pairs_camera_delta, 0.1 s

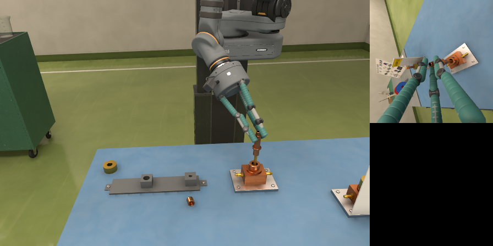R 193 29 713, 43 87 -24, -89 45 5, 19. Base. Camera 554, -3 -86 -50

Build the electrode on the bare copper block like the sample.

position x=+1 y=+19 z=+11 rotation rx=+0.1 ry=+0.1 rz=+0.2 grip=-9
